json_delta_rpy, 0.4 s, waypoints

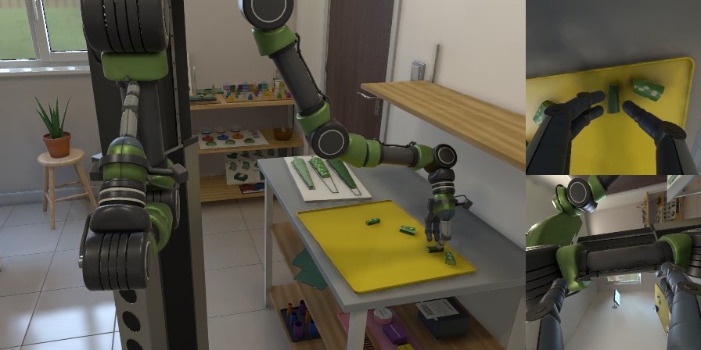R 117 -263 1303, -57 81 14, -12 9 -99, 126, tips 0 -75 146, 12 74 147, -12 74 147. L 517 466 840, -1 0 -100, 53 -85 0, 24, tips 0 21 145, 12 -20 147, -12 -21 146. Base. Camera 638 -775 1530, -45 80 -39, 87 49 0

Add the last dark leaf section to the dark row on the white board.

{"right": {"position": {"x": 0.2, "y": 0.1, "z": 0.0}}, "left": {"position": {"x": -0.4, "y": -0.3, "z": -20.5}, "rotation": {"roll": -0.1, "pitch": -0.3, "yaw": -0.5}, "grip": 0.08, "thumb": {"thumb_x": 0.0, "thumb_y": -6.7, "thumb_z": 0.0}, "index": {"index_x": 0.0, "index_y": 8.4, "index_z": -0.6}, "middle": {"middle_x": 0.0, "middle_y": 8.2, "middle_z": 0.0}}}
